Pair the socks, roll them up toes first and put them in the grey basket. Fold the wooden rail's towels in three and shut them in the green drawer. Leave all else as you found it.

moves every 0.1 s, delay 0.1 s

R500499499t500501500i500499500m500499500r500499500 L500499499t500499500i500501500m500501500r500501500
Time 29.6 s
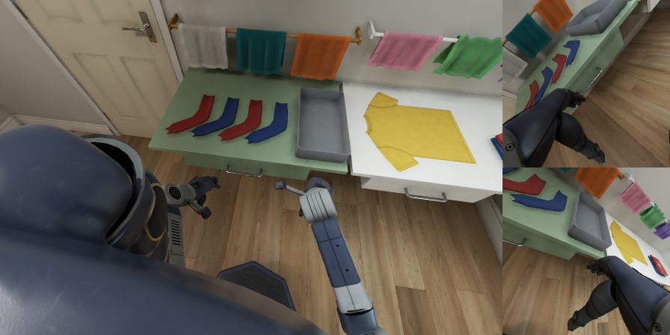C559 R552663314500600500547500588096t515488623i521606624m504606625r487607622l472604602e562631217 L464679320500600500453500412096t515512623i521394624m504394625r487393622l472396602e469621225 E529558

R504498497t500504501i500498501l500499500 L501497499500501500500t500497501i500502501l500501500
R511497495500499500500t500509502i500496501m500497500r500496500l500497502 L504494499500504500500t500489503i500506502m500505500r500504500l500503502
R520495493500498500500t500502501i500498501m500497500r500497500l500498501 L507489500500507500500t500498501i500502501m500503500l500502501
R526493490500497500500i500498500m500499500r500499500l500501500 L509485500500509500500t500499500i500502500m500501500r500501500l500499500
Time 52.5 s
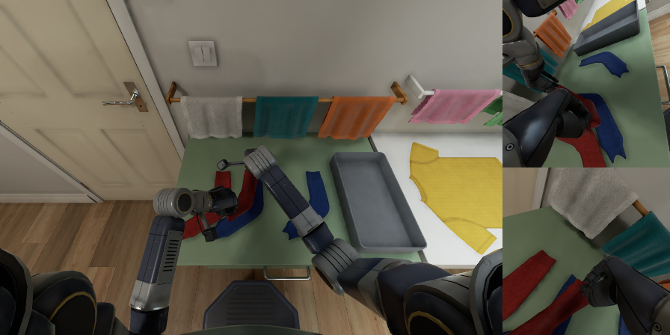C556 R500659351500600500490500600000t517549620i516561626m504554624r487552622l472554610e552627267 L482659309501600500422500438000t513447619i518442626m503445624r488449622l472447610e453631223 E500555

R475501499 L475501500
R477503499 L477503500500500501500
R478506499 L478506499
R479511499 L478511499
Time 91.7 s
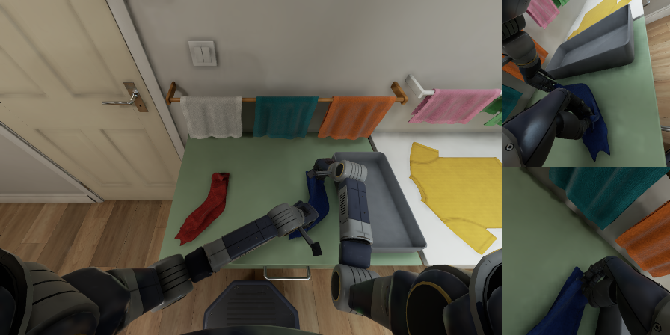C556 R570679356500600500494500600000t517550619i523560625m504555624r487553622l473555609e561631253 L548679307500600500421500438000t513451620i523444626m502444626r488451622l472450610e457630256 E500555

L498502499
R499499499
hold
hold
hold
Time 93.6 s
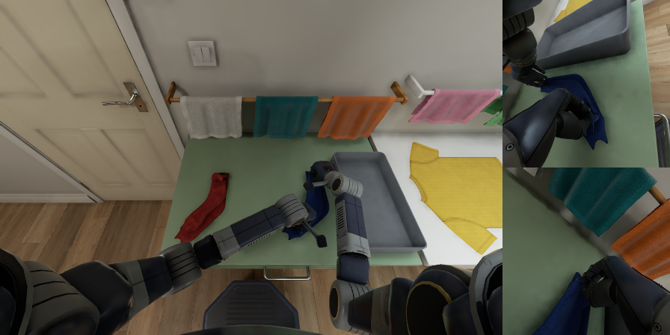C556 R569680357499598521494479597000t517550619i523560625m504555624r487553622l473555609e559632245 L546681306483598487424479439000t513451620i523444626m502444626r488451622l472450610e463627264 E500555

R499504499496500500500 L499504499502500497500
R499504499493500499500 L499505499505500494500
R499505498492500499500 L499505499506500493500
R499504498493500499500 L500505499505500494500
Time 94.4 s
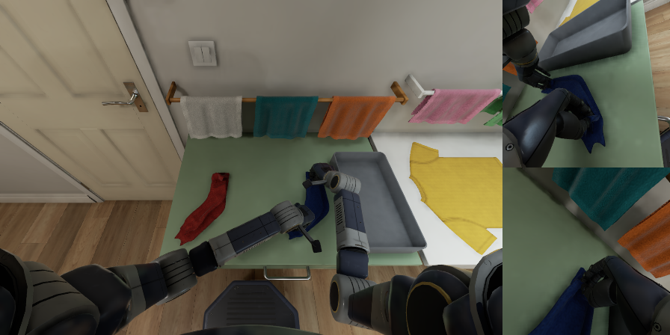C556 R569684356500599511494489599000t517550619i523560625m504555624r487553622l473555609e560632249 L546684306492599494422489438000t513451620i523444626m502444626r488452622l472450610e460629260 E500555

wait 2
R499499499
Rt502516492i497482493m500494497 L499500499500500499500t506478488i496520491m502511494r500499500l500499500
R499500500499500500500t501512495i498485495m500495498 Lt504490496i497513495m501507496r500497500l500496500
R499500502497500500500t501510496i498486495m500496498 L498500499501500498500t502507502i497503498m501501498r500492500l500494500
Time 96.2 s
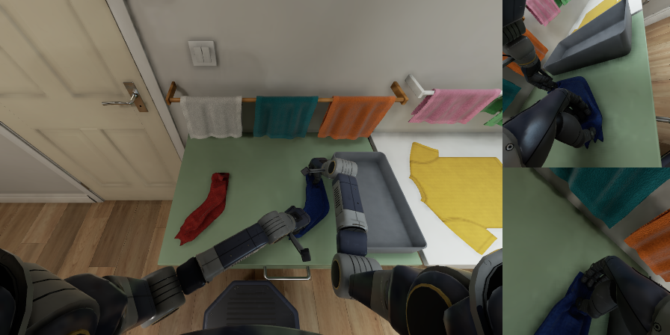C556 R569685361500600497494503600029t515523624i521566625m504567625r487567622l473569609e563629260 L544685305503600501422503438024t515473624i521434625m504433625r488433622l472431610e454631250 E500555

R500499502499500500500t500499500l500503500 L498499497501500499500
R500498502t500498500i500503500m500503500r500503500l500503500 L498498498t500503500i500497500m500497500r500497500l500497500
R500495501l500502500 L498497498
R499490500501500500500t500499500i500501500m500502500r500502500l500502500 L498492498499500501500t500502500i500498500m500498500r500498500l500499500
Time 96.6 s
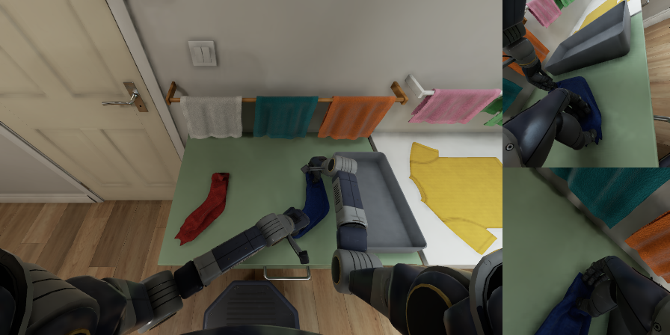C556 R569684362500600495494505600033t515523624i521571625m504571625r487571622l472573609e563628262 L543684304504600503422505438032t515476624i521430625m504429625r488429622l472427610e453632248 E500555

R499483500502500500500t500499500 L498486498
R500478500502500500500i500501500l500501500 L498482499499500502500t500501500l500499500
R500475500502500500500t500499500 L498480498498500502500t500501500
R499477499502500500500t500499500i500501500l500501500 L499481499i500499500l500499500
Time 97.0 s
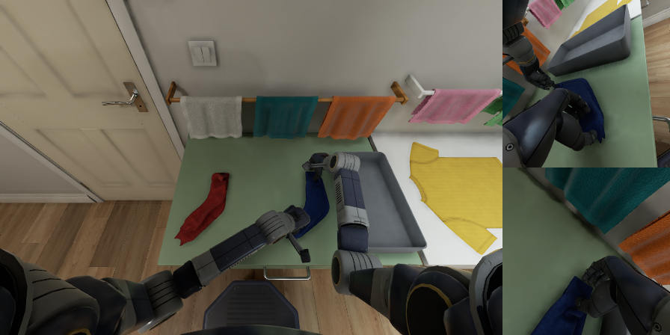C556 R569678363500600498494502600036t515522624i521572625m504572625r487573622l472575609e563629261 L543679304502600501422502438036t515478624i521428625m504427625r488427622l472426610e453632248 E500555

R499482499 L499485499499500501500
R499489499501500500500 L499490499
R500495500
R500498499
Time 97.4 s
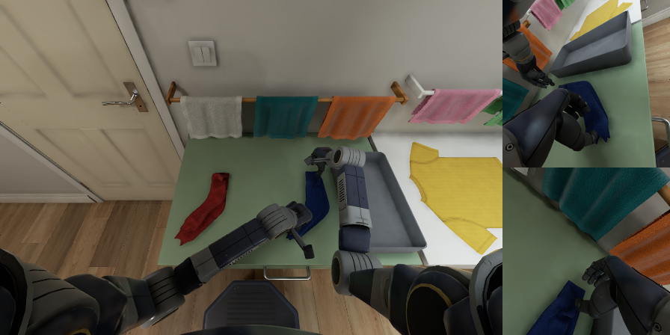C556 R569670363500600500494500600037t515521624i521573625m504573625r487573622l472576609e563629261 L542673303501600500422500438037t515479624i521427625m504427625r488427622l472425610e454631250 E500555

hold
hold
L491497499500499500500
L482495500
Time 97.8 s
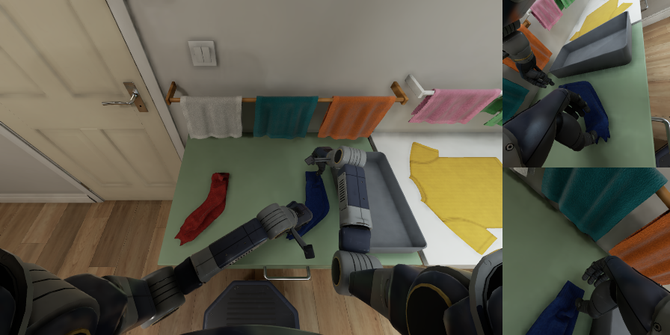C556 R569670363500600500494500600037t515521624i521573625m504573625r487573622l472576609e563629261 L541672303500600499422500437037t515479624i521427625m504427625r488427622l472425610e453631249 E500555

L472493500501498500500
L464492499
L459492500500498500500
L457493500500497500500
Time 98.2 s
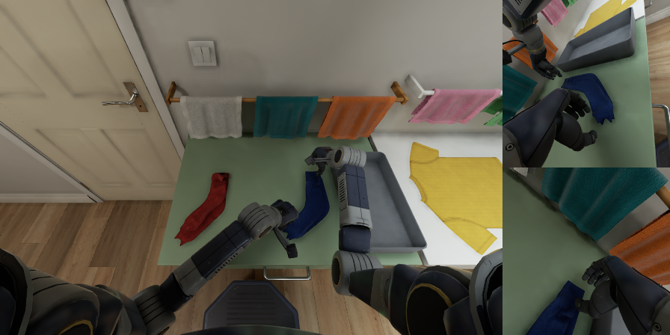C556 R569670363500600500494500600037t515521624i521573625m504573625r487573622l472576609e563629261 L529669304501600500424501436037t515479624i521427625m504427625r488427622l472425610e450632240 E500555

L456495499500497501500
L456496499500497501500
L456498500
L456500499500498501500
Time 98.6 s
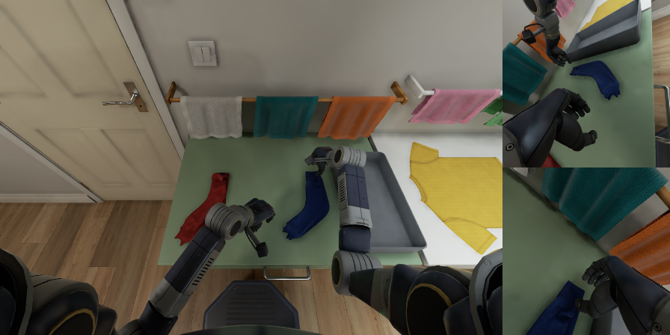C556 R569670363500600500494500600037t515521624i521573625m504573625r487573622l472576609e563629261 L510667304500600500427500432037t515479624i521427625m504427625r488427622l472425610e448631225 E500555

L455501499500497501500
L454501498500497500500
L454502498500498500500e511494482
L454503498500498501500
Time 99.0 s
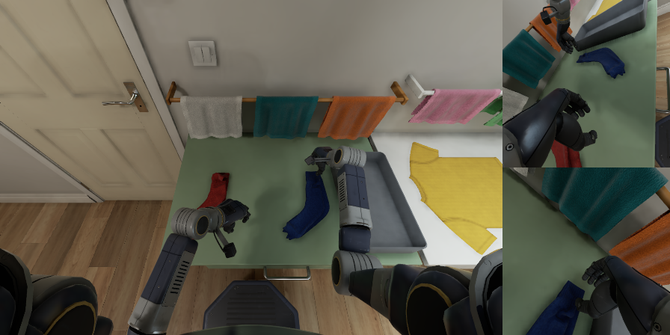C556 R569670363500600500494500600037t515521624i521573625m504573625r487573622l472576609e563629261 L487668303500600500429500429037t515479624i521427625m504427625r488427622l472425610e451628212 E500555

L455503498500498501500
L455504498500498500500
L456505499500498500500
L457506498500498500500
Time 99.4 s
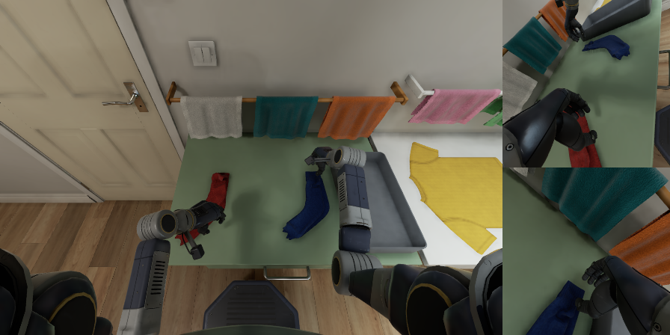C556 R569670363500600500494500600037t515521624i521573625m504573625r487573622l472576609e563629261 L467670302500600500432501427037t515479624i521427625m504427625r488427622l472425610e456627210 E500555

L458506498500498500500
L460507499500498501500t500501500m500499500r500499500
L464512499
L469516499500499500500
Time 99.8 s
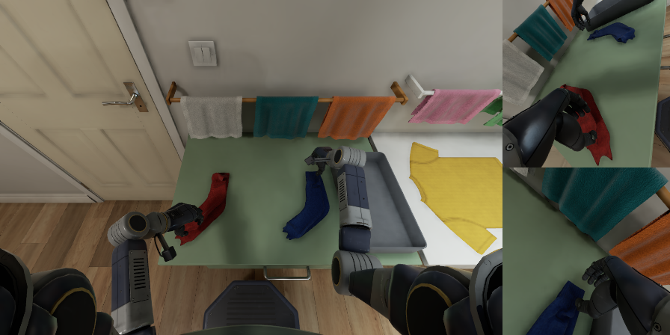C556 R569670363500600500494500600037t515521624i521573625m504573625r487573622l472576609e563629261 L450674302500600501434500425038t515479624i521427625m504427625r488426622l472425610e458628214 E500555

L476517500
L483514499
L491508499
hold
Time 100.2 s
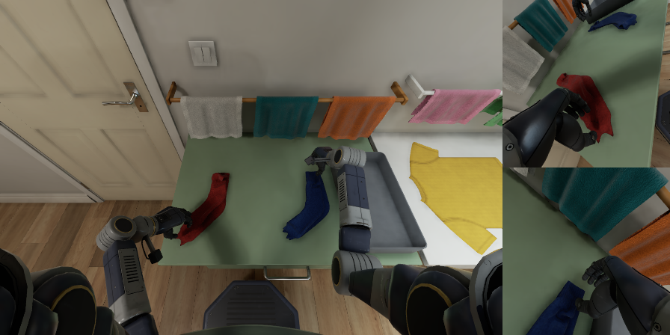C556 R569670363500600500494500600037t515521624i521573625m504573625r487573622l472576609e563629261 L442680302501600501434501425038t515480624i521427625m504426625r488426622l472425610e458629217 E500555

hold
hold
hold
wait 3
L501502499l500499500
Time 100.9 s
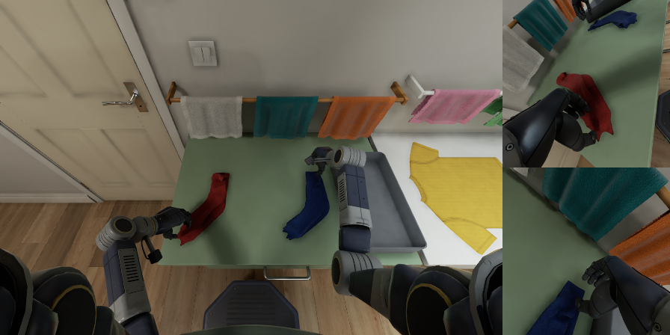C556 R569670363500600500494500600037t515521624i521573625m504573625r487573622l472576609e563629261 L442680302500600500434500425038t515480624i521427625m504426625r488426622l472425610e458629217 E500555

L501503498t500501500i500499500
L501505498
L501506499501500499500m500499500r500499500l500499500
L502507499
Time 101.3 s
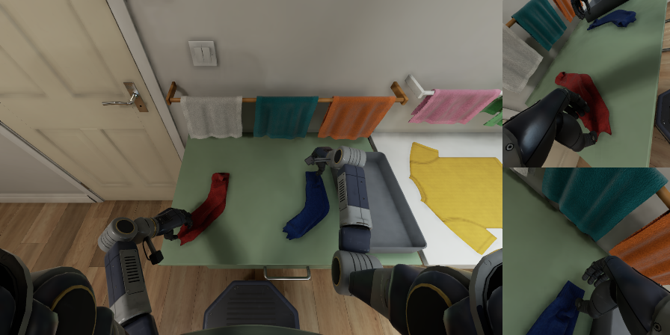C556 R569670363500600500494500600037t515521624i521573625m504573625r487573622l472576609e563629261 L443682302501600501434501425039t514480624i521426625m504426625r488426622l472424610e458629217 E500555

L501507498501500499500
L501505499
L501503499501500500500
hold
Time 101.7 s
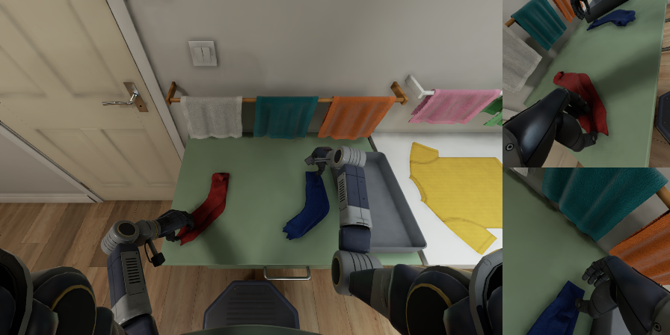C556 R569670363500600500494500600037t515521624i521573625m504573625r487573622l472576609e563629261 L443685302502600502434503425040t514480624i521426625m504425625r487425622l472423610e459629216 E500555

hold
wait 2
L500501499
L500503499
L500504499
